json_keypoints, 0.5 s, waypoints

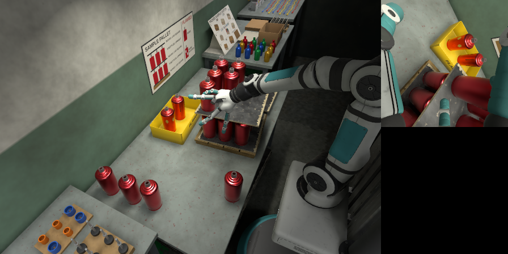R 557 -146 373, 75 8 -65, 12 -99 0, 156, tips 0 -86 147, 110 -36 131, 50 69 147, -50 69 147, -112 -36 130. Base. Camera 209 583 1040, 38 -62 -69, -89 -46 -8
{"arm": {"points": [466.5, -156.2, 452.0, 546.4, -58.9, 373.0, 566.8, -233.2, 373.8], "thumb": [0.0, -86.5, 146.6], "index": [110.5, -35.8, 131.4], "middle": [50.3, 68.9, 146.9], "ring": [-50.2, 69.2, 146.9], "little": [-112.4, -36.2, 129.6]}, "base": [0.0, 0.0, 0.000]}

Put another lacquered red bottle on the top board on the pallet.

{"arm": {"points": [553.5, -8.7, 401.6, 585.4, 107.9, 315.3, 668.4, -46.3, 315.4], "thumb": [0.0, -86.3, 146.7], "index": [113.5, -36.9, 128.3], "middle": [49.8, 68.3, 146.9], "ring": [-50.2, 69.1, 147.0], "little": [-112.1, -36.4, 129.7]}, "base": [0.0, 0.1, 0.000]}
